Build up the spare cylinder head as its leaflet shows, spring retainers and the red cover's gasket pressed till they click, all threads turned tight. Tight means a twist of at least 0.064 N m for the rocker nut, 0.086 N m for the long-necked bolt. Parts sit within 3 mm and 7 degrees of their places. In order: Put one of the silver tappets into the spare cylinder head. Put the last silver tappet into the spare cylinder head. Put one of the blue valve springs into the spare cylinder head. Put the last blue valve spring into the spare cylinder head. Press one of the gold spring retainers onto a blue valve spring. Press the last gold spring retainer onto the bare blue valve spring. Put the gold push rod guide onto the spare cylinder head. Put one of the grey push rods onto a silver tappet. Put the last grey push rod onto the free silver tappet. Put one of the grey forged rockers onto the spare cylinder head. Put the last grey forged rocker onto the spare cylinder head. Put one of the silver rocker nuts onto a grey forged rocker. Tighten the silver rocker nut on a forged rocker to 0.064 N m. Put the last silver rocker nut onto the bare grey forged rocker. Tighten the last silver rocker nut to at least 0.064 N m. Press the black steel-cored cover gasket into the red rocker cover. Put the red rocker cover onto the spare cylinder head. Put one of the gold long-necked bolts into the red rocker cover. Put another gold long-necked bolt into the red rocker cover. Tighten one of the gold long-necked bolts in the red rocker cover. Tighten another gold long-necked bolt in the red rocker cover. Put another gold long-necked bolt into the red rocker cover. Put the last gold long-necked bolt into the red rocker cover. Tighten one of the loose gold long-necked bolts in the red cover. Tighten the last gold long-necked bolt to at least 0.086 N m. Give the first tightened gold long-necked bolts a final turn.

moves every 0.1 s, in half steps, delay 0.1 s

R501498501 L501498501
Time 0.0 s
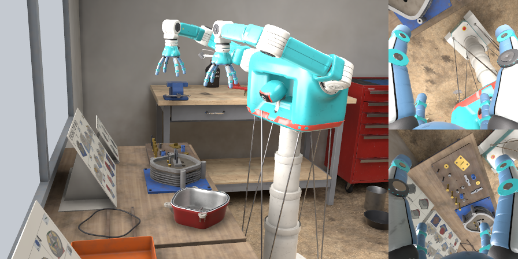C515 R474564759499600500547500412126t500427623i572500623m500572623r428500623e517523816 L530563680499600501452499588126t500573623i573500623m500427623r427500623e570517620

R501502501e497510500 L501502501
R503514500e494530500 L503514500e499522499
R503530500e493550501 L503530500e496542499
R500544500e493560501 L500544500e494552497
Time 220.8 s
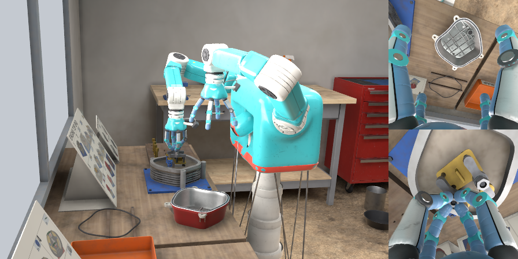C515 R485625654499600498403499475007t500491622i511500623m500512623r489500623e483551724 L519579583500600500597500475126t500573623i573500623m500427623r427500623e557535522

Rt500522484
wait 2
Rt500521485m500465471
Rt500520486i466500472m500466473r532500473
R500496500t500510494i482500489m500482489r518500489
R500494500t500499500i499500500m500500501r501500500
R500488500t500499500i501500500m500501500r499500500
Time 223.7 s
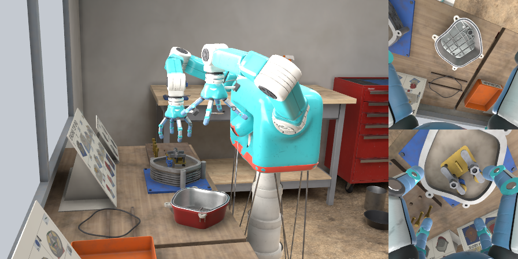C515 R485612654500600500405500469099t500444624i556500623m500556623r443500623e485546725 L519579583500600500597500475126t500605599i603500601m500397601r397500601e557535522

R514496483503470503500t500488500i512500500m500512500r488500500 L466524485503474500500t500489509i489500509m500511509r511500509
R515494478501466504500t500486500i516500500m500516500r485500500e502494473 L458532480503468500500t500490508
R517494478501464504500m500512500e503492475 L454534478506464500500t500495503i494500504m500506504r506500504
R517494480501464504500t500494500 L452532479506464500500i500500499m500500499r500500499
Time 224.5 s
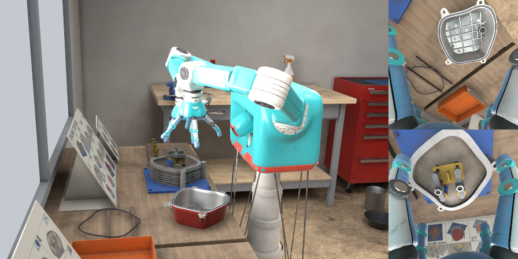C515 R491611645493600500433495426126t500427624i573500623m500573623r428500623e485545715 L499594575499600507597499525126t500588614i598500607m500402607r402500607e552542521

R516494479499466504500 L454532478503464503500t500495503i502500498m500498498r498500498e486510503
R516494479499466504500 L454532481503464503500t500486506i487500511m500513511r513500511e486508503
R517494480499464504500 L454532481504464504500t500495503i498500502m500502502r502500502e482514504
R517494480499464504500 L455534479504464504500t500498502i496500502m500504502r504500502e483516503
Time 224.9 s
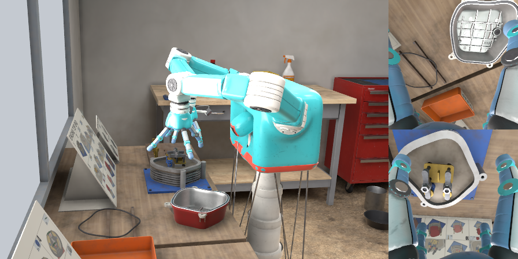C515 R494610640490599497456493410126t500427624i573500623m500573623r428500623e485545711 L488602570496599509586499550126t500576621i592500612m500408612r408500612e548545521

R516494479497466503500 L455534479503466503500t500502500i501500498m500499498r499500498
R516494479497466503500 L454532481503466503500i500500498m500500498r500500498
R516496479497464503500 L455532479504464504500i502500497m500498497r498500497
R516494479497464503500 L455534479503464506500i499500499m500501499r501500499
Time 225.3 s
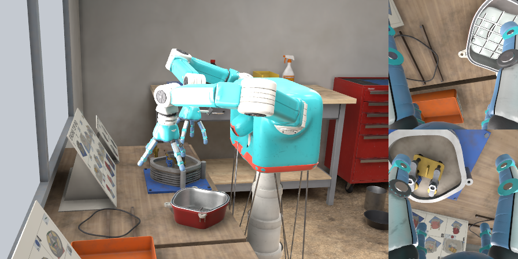C515 R497610635489599492482490402126t500427624i573500623m500573623r428500623e485546708 L477610566491599510570499572126t500578621i591500612m500409612r409500612e544549522

R517494480497466503500 L455532479503464506500i492500504m500508504r508500504
R517494480496466504500e503498489 L455532479501464504500i490500507m500510507r510500507
R516494479496464504500 L455534479501464504500i489500507m500511507r511500507
R516494479497464503500 L454534481503466506500t500491503i488500506m500512506r512500506
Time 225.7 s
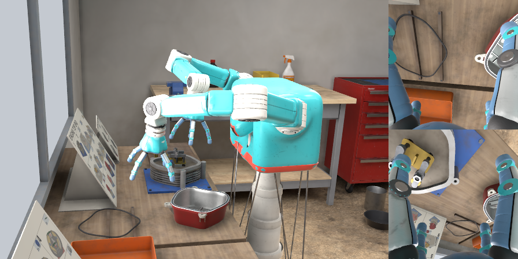C515 R501609631489598487509488401126t500427624i573500623m500573623r428500623e486546706 L467618561486599509547499588126t500578621i583500617m500417617r417500617e538553524

R517496480496464501500 L454532481501466507500t500475506i467500509m500533509r533500509
R517494480496466501500 L455532479500464506500t500501499i498500501m500502501r502500501
R516494479496466501500 L455532479500464506500t500510496e471514519
R516494479496464501500 L455534479500464506500
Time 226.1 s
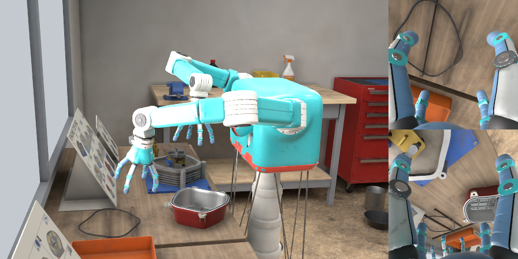C515 R504608626492598482535486408126t500427624i573500623m500573623r428500623e486549703 L456626556480598505522499598126t500572623i571500622m500429622r429500622e532557528

R517494480496464501500 L454532481500464506500i506500498m500494498r494500498
R514494480494466500500 L454534481500464506500
R516494479494466500500 L455532479500466506500
R516494479494464500500e500506492 L459534481499466504500
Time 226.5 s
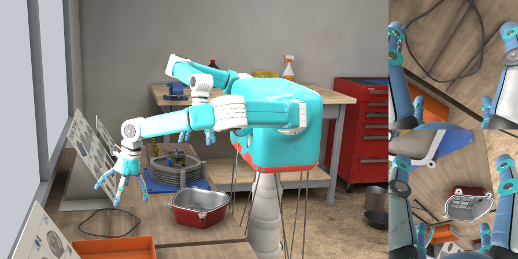C515 R507607621497597477559483421126t500427624i573500623m500573623r428500623e485551701 L445634552476597500495499600126t500577620i577500620m500423620r423500620e526563533

R516496482494466500500 L463532485499470504500
R510496490496480501500 L479518493499482504500
hold
hold
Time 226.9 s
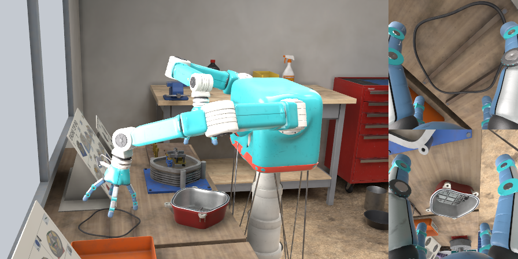C515 R509607618500596474571481432126t500427624i573500623m500573623r428500623e485552700 L440639550475597495480500598126t500577620i577500620m500423620r423500620e522566537

hold
hold
hold
L504518501
R503498500 L504538501
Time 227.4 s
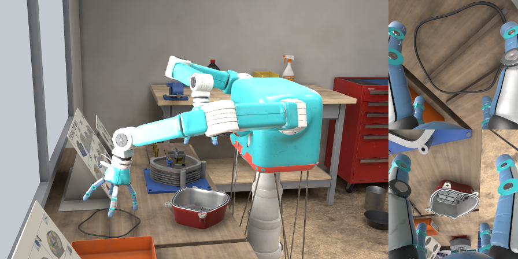C515 R509607618500596474571481432126t500427624i573500623m500573623r428500623e485552700 L440640550474597495480500598126t500577620i577500620m500423620r423500620e522567537

L504542501
L504532501
L507520502
L510512502
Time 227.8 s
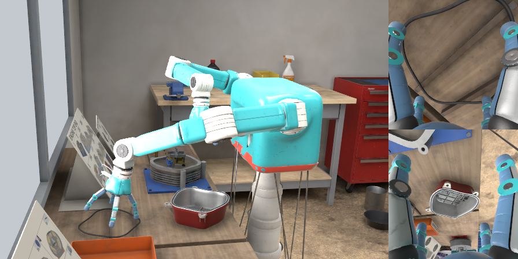C515 R509607618500596474571481432126t500427624i573500623m500573623r428500623e485552700 L441648550474597495480500598126t500577620i577500620m500423620r423500620e521571537

L510508502
L511506503
L517502503
L520500503
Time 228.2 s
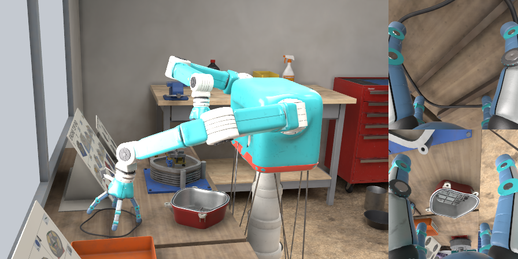C515 R509607618500596474571481432126t500427624i573500623m500573623r428500623e485552700 L444650550474597495480500598126t500577620i577500620m500423620r423500620e522571536

L521498505
L524498505
L524496505
L521496505
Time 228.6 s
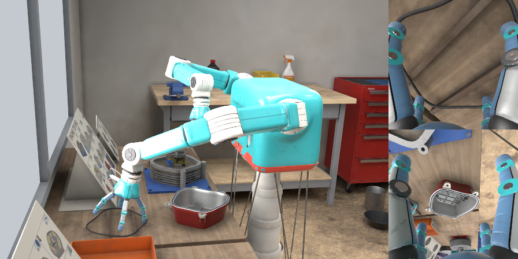C515 R509607618500596474571481432126t500427624i573500623m500573623r428500623e485552700 L448650551474597495480500598126t500577620i577500620m500423620r423500620e525569533

L515496504
hold
hold
L500498500
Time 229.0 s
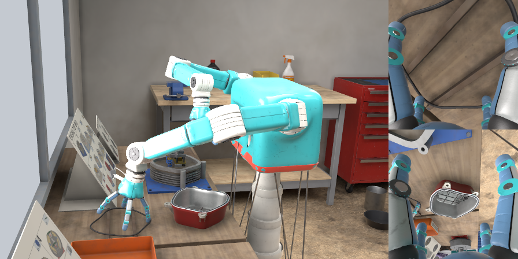C515 R509607618500596474571481432126t500427624i573500623m500573623r428500623e485552700 L450650552474597495480500598126t500577620i577500620m500423620r423500620e526569532

hold
L501496501499498499500
L501484501500498497500
L500470500501496496500
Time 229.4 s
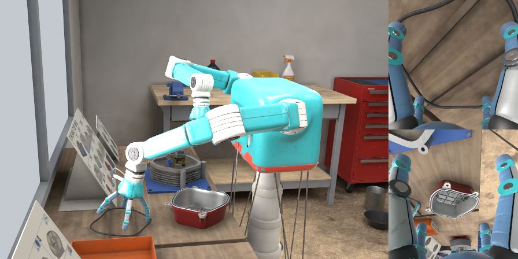C515 R509607618500596474571481432126t500427624i573500623m500573623r428500623e485552700 L450649552476597495480500598126t500577620i577500620m500423620r423500620e525568532

L497470497503490489500
L493474498505484482500
L489478500505482479500
L486482500506482480500
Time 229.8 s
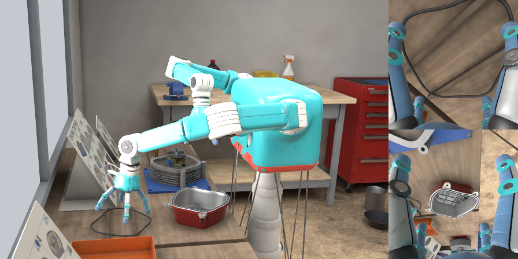C515 R509607618500596474571481432126t500427624i573500623m500573623r428500623e485552700 L448644551488599496469500595126t500577620i577500620m500423620r423500620e522568537

L487488501506482480500
L492494500507484482500
L494496500504490490500
hold
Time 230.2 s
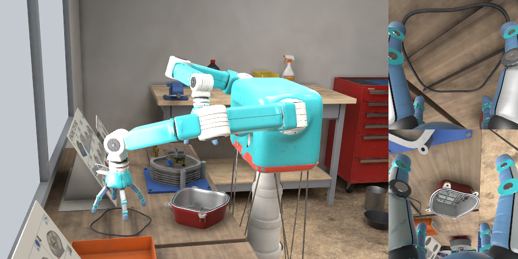C515 R509607618500596474571481432126t500427624i573500623m500573623r428500623e485552700 L446643551500600500459500591126t500577620i577500620m500423620r423500620e516572544

hold
hold
hold
L503514500
L504528501500498500500
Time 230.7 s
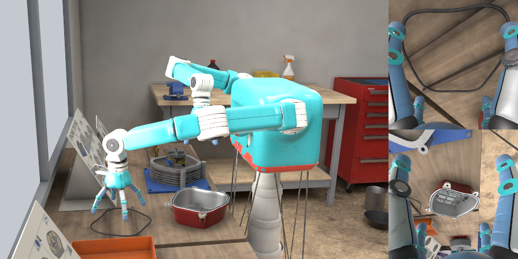C515 R509607618500596474571481432126t500427624i573500623m500573623r428500623e485552700 L446643551500600500459500591126t500577620i577500620m500423620r423500620e516572544

L504536501
L501536501
L501528501
L503520500
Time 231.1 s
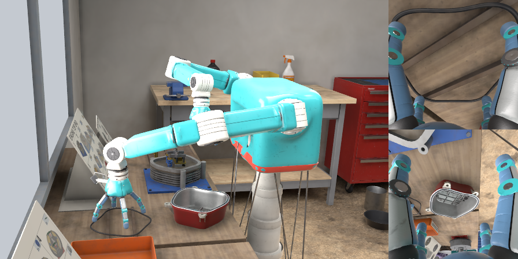C515 R509607618500596474571481432126t500427624i573500623m500573623r428500623e485552700 L446652552500600500458500591126t500577620i577500620m500423620r423500620e515577545

L503508500
hold
hold
hold
hold
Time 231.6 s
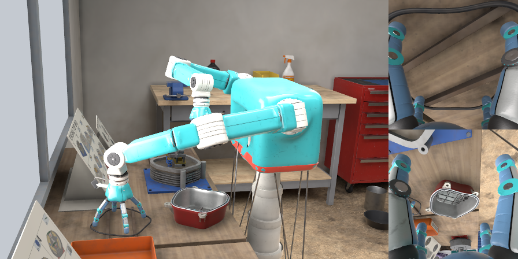C515 R509607618500596474571481432126t500427624i573500623m500573623r428500623e485552700 L447654551500600500458500591126t500577620i577500620m500423620r423500620e515578545

L501500501
L501504501
L501506501
L503506500
L503508500
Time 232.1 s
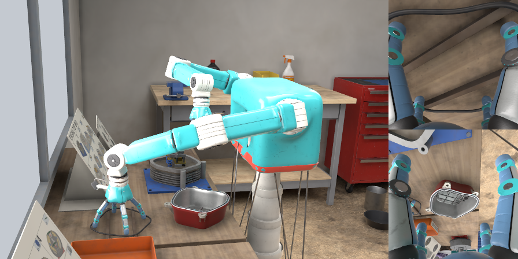C515 R509607618500596474571481432126t500427624i573500623m500573623r428500623e485552700 L447656552500600500458500591126t500577620i577500620m500423620r423500620e515579546

L503508500
L500506500
L500506500
L501506501
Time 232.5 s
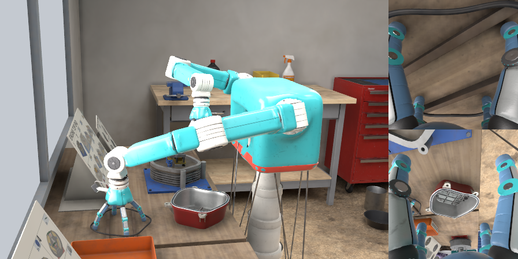C515 R509607618500596474571481432126t500427624i573500623m500573623r428500623e485552700 L447657552500600500458500591126t500578620i578500620m500423620r423500620e515580546

L503496500
Lt500499501
Li499500501
hold
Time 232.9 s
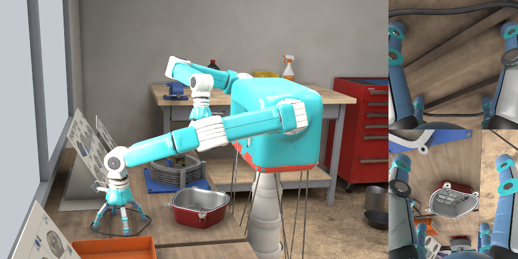C515 R509607618500596474571481432126t500427624i573500623m500573623r428500623e485552700 L447657552500600500458500591126t500577621i578500621m500422620r423500620e515580546

hold
L500498500
Lt500509494i509500494m500492495r492500495
L501500501t500517487i517500487m500486490r486500490
L503502500i517500487m500487491r487500491
L503502500t500507494i510500492
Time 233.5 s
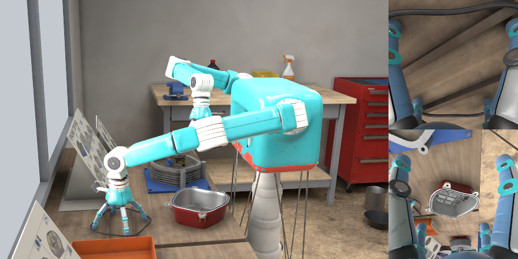C515 R509607618500596474571481432126t500427624i573500623m500573623r428500623e485552700 L447657552500600500458500591126t500589612i586500615m500414615r416500616e515580546

L501502501t500501499m500495496r492500495
L501502501t500499501m500496497r494500495
L500498500i505500497m500495497r493500495
L501492499i505500496m500494496r493500494
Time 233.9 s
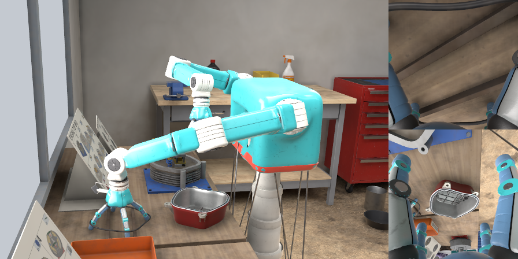C515 R509607618500596474571481432126t500427624i573500623m500573623r428500623e485552700 L447659552500600500458500591126t500592610i590500612m500411613r412500614e515581547

L501490501r492500494
Li505500496m500495495r491500493
Lm500494495
Lr490500492
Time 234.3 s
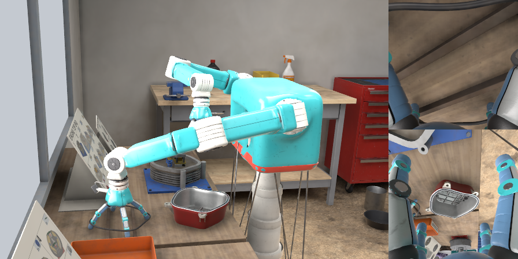C515 R509607618500596474571481432126t500427624i573500623m500573623r428500623e485552700 L446658552500600500458500591126t500592610i591500612m500411612r412500613e515580547

L503496500m500493494r489500491
Lm500493494
Li506500495r488500490
Lm500491493
Lt500504497i498500502m500502502r503500502
Lr502500501
Lr501500501
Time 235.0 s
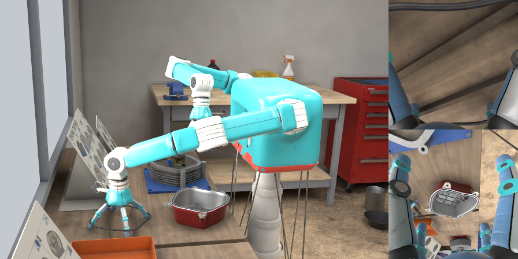C515 R509607618500596474571481432126t500427624i573500623m500573623r428500623e485552700 L447658552500600500458500591126t500594609i591500612m500411613r412500614e515580546

Lt500502499
Li499500501
hold
hold
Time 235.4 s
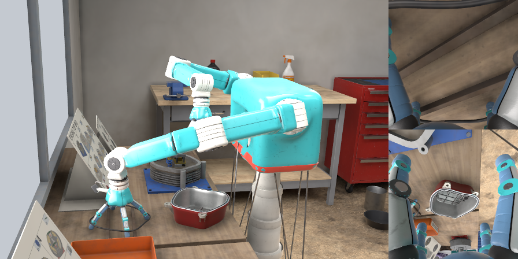C515 R509607618500596474571481432126t500427624i573500623m500573623r428500623e485552700 L447658552500600500458500591126t500596607i589500614m500413615r413500614e515580546

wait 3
L501482501
L503464500
L501442499
L503426500
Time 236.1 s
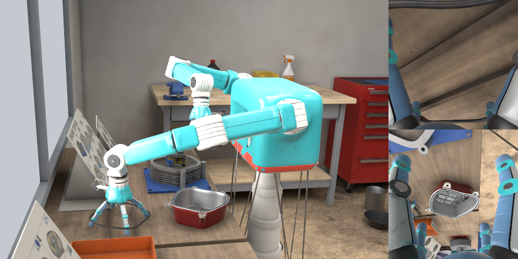C515 R509607618500596474571481432126t500427624i573500623m500573623r428500623e485552700 L447653551500600500458500591126t500596607i589500614m500413615r413500614e516576545

L501418501
L501420501500504500500
L503430500500516500500
L508446503500530500500
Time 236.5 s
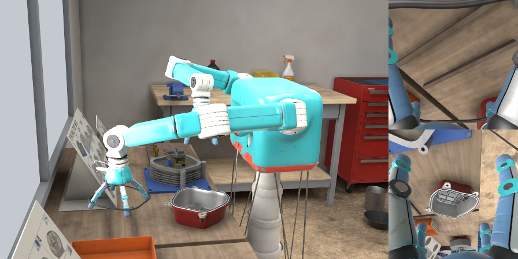C515 R509607618500596474571481432126t500427624i573500623m500573623r428500623e485552700 L447636552500600500461500592126t500596607i589500614m500413615r413500614e518567542

L523464506500534500500
L538478511501536499500
L546488513501536499500
L552494516500534500500
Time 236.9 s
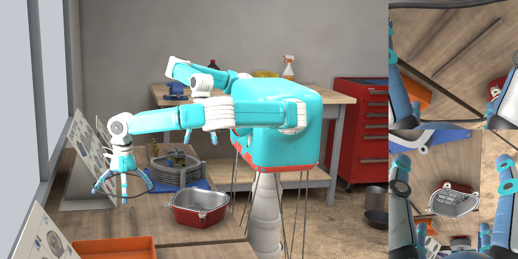C515 R509607618500596474571481432126t500427624i573500623m500573623r428500623e485552700 L452630553500600500486500599126t500596607i589500614m500413615r413500614e523562536

L555498516500534500500
L554498515501536499500
L554498515501536499500
L555496516500534500500e532484475
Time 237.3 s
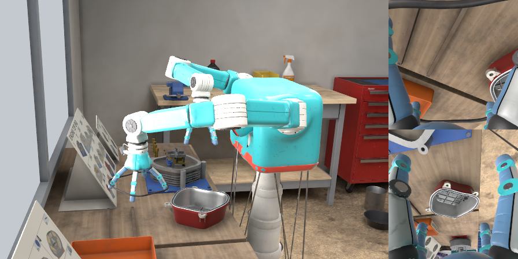C515 R509607618500596474571481432126t500427624i573500623m500573623r428500623e485552700 L464630557500600500513500599126t500596607i589500614m500413615r413500614e530559529

L555496516500534500500e531482478
L555496516501534499500
L554498515501534499500
L554496515501534499500
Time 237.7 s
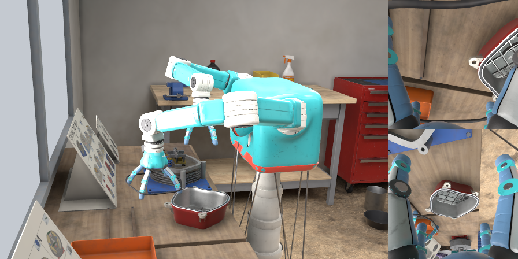C515 R509607618500596474571481432126t500427624i573500623m500573623r428500623e485552700 L475630560500600500539500592126t500596607i589500614m500413615r413500614e537557524

L555496516500536500500
L555496516500536500500
L552498516501534499500
L552498516501534499500
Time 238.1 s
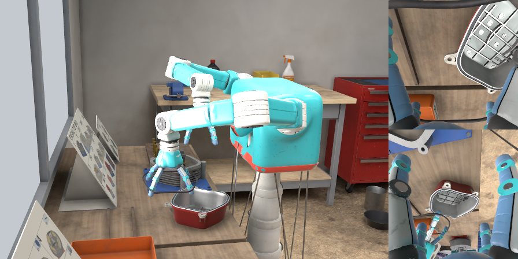C515 R509607618500596474571481432126t500427624i573500623m500573623r428500623e485552700 L487630563500600500562500578126t500596607i589500614m500413615r413500614e543556520

L554496515500534500500
L555496516500534500500
L555498516500534500500
L552498516501534499500e521492490
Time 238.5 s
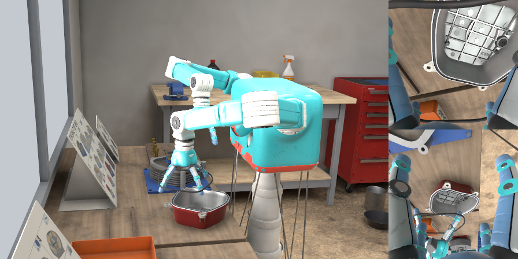C515 R509607618500596474571481432126t500427624i573500623m500573623r428500623e485552700 L499630567500600500581500559126t500596607i589500614m500413615r413500614e549555518

L546496513501532499500e518492493
L539496512500526500500e516492496
L524498507500514500500e509498497
hold
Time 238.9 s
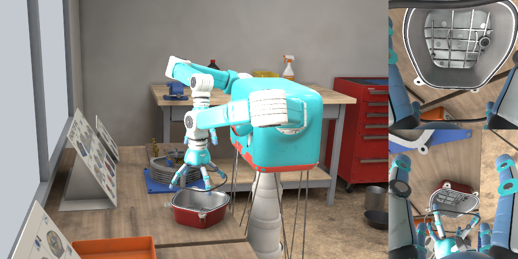C515 R509607618500596474571481432126t500427624i573500623m500573623r428500623e485552700 L508630570500600500592500540126t500596607i589500614m500413615r413500614e552553516

L503498500
L503498500500500500500
hold
L500500500
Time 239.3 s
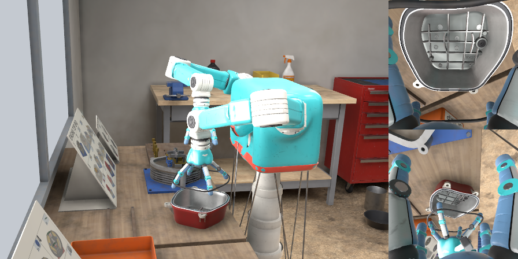C515 R509607618500596474571481432126t500427624i573500623m500573623r428500623e485552700 L508630570500600500592500540126t500596607i589500614m500413615r413500614e552553516

L501514499
L503530497
L503536497
L503532497499502501500
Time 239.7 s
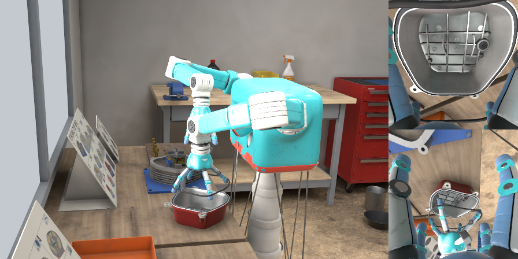C515 R509607618500596474571481432126t500427624i573500623m500573623r428500623e485552700 L509636569500600500592500540126t500596607i589500614m500413615r413500614e551556516

L503526500
L501518501500500500500
L501508501
L503502500
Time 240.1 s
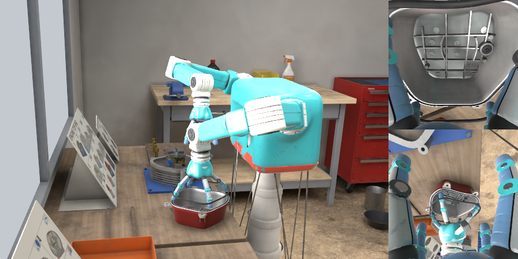C515 R509607618500596474571481432126t500427624i573500623m500573623r428500623e485552700 L509640569500600500592500539126t500596607i589500614m500413615r413500614e549559516

L503498500
hold
Lt500498501i501500498m500507504r506500504
Lt500490508i494500504m500508505
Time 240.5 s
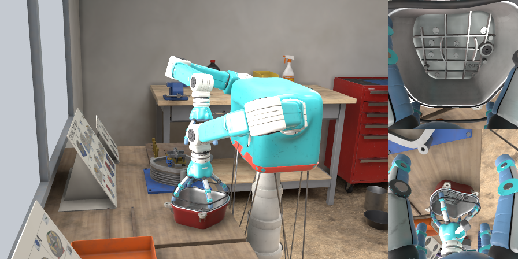C515 R509607618500596474571481432126t500427624i573500623m500573623r428500623e485552700 L509640569500600500592500539126t500596608i589500614m500414615r414500615e549559516

Li493500504r507500504
Lt500492506i493500505m500505504r506500504
Lt500492506i493500505m500503502
Lt500492505i494500503
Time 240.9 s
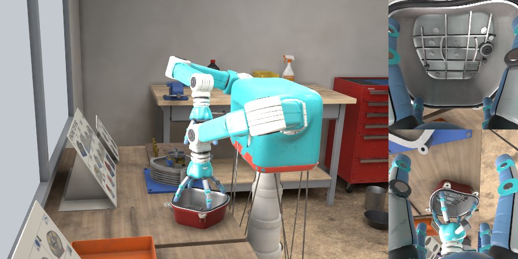C515 R509607618500596474571481432126t500427624i573500623m500573623r428500623e485552700 L509640569500600500592500539126t500585616i581500619m500421620r421500620e549559516

Lt500493504i496500502
Lt500495502r501500500
hold
hold
L501494501500486500500t500507495i507500495m500493495r493500495
